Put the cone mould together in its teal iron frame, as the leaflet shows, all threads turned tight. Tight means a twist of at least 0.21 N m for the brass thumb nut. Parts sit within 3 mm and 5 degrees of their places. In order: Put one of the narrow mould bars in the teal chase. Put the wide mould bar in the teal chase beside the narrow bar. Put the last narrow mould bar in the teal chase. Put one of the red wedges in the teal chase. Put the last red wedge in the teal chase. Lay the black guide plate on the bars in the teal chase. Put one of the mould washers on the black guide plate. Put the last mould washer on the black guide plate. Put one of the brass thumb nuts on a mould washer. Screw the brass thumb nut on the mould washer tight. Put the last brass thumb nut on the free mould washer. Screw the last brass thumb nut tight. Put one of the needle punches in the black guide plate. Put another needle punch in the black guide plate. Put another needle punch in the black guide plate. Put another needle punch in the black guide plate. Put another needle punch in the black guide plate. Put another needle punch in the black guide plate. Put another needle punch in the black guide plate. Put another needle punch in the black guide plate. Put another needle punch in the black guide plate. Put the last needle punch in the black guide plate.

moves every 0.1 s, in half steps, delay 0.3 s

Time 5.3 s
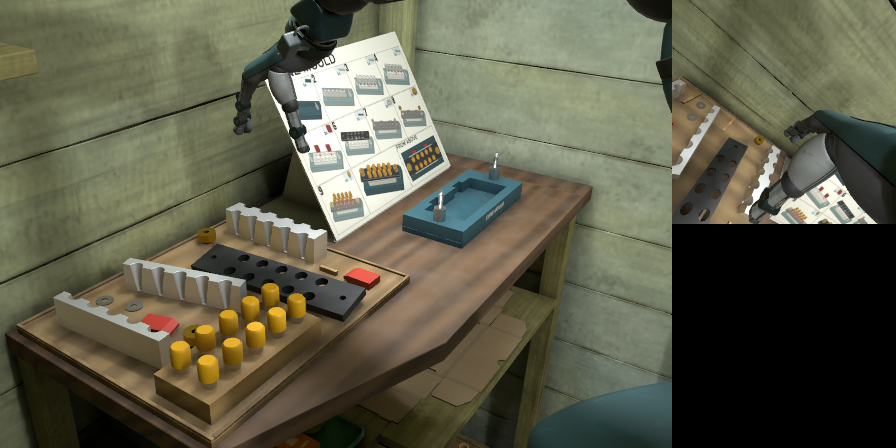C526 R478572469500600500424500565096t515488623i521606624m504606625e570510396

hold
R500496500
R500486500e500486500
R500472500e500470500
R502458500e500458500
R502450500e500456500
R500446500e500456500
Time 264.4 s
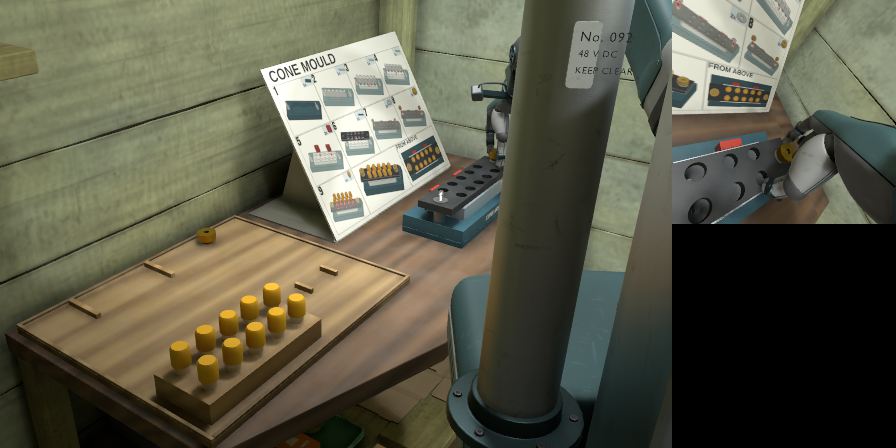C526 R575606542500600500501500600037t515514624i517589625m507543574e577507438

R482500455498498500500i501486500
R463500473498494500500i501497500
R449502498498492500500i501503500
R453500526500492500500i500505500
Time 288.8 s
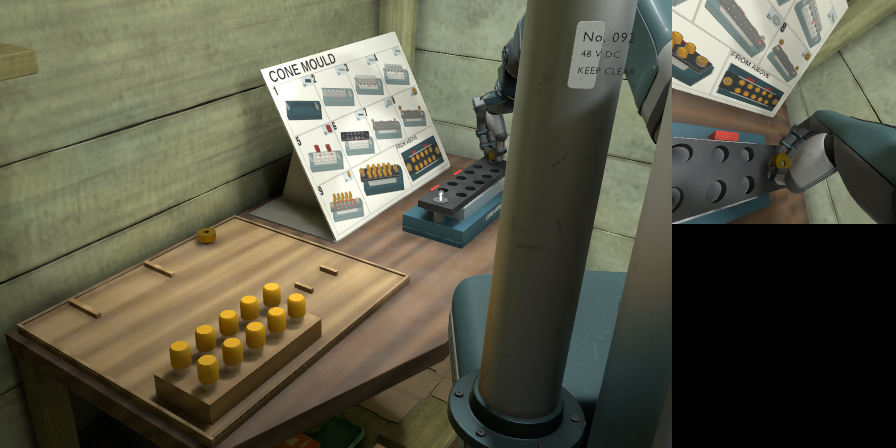C526 R574606548515599505479499598019t515530624i521562624m504565625e576512441

R508498500501530521500m500486494
R508498500501530521500
R511498498503530521500t508532486i498484493
R511498498503530521500
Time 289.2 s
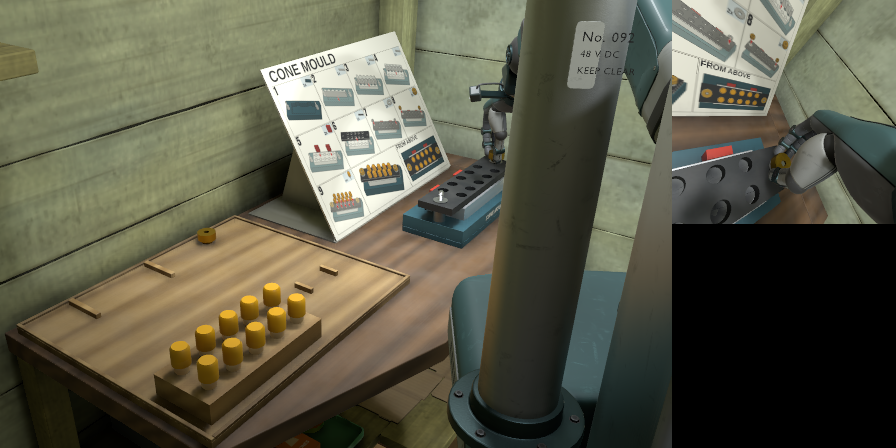C526 R574606548501600501500499600018t512530624i522560624m505566625e577512441

R511498498505528522500
R513498499506526520500t512531486m500483493
R511498498503518513500
R511500498
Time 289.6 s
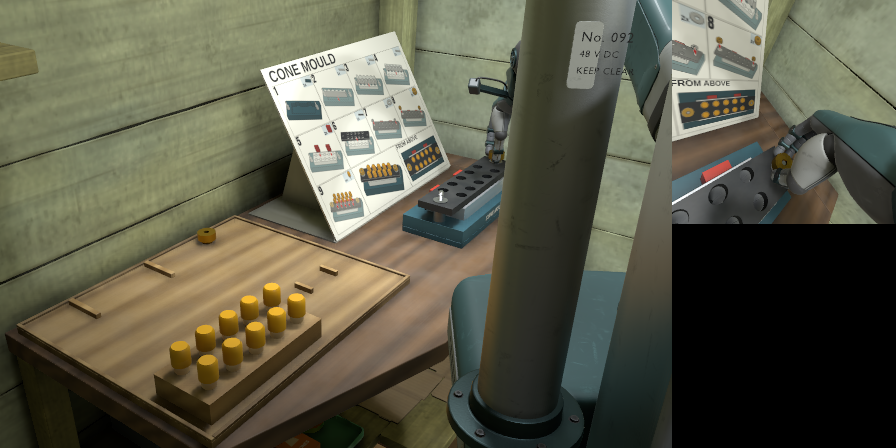C526 R574606548486599504520498598018t510530623i522560624m504567625e578511440

Rt513531486
hold
hold
R502500500500500500500
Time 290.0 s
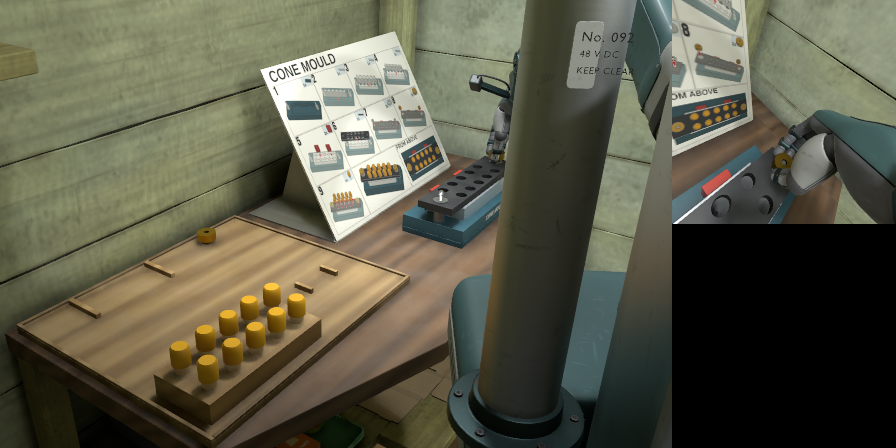C526 R574606548480598508530498596018t511530623i522560624m504567625e578510440

Rt512532486
hold
hold
R500500500500500500500
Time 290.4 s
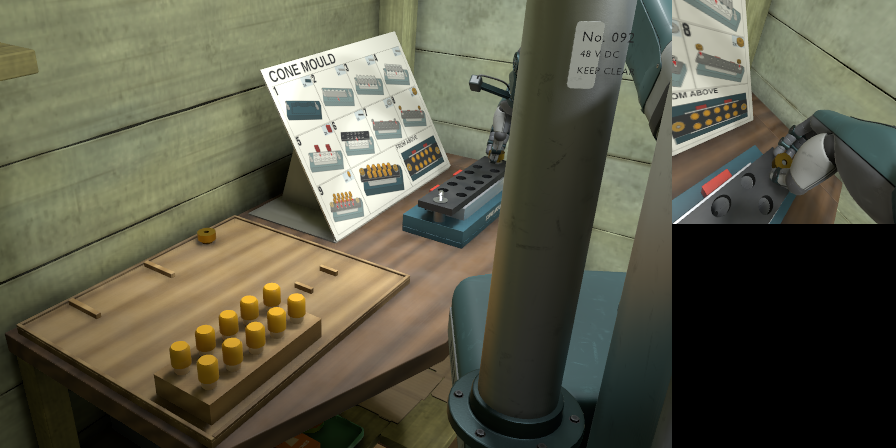C526 R574606548480598508529498596018t512530623i522560624m504567625e578510440

Rt513532486m501483494
hold
hold
R504500499498494493500t510523492i498489496m500488496
R512498495495482486500t493497501i500500501m500498499
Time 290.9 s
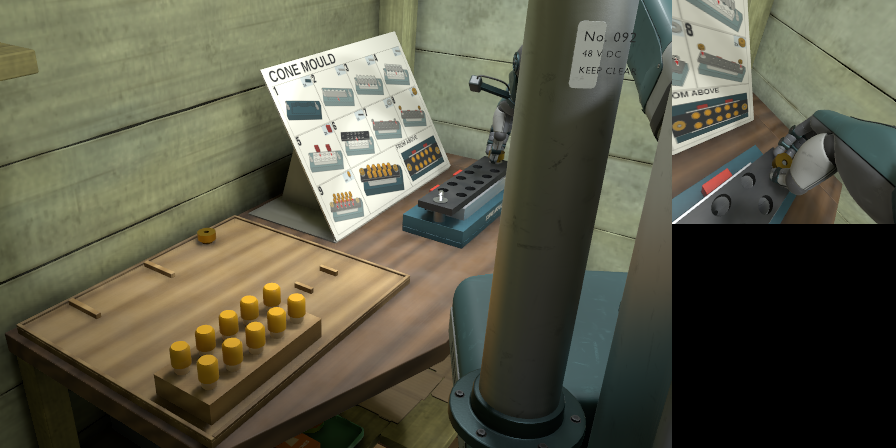C526 R574606548480598508528498596018t512530623i522560624m504567625e578510440

R508498492494476480500t490477507i501507502m500505501
R508500492495474478500t490475506i501508501m500506500
R506504493495472478500t490474505i501510501m500508500
R506510493495472478500t488468505i500512501m500507500
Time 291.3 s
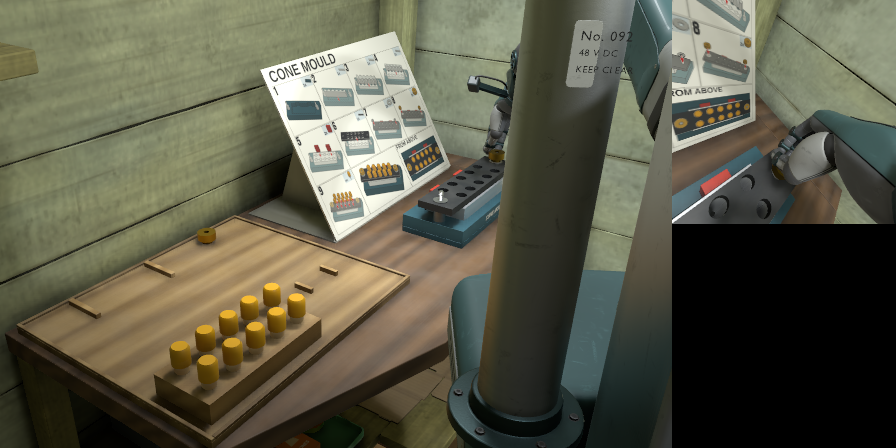C526 R574606549485599506522497597000t525550617i521556623m504564625e578511440

R504512493497472479500t486468505i499510501
R498502500501470478500t491485501
R492500498501470478500t499501501
R490500498501470478500t502508501
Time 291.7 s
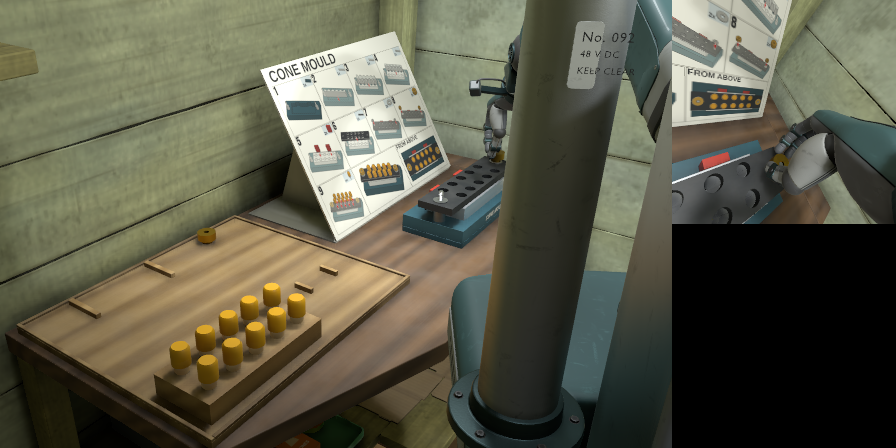C526 R575606548499600502503498600030t519525622i523568625m504573625e578512441

R492502498503472480500
R494500499505472479500t502504500
R497500497507472479500
R497500497507474479500
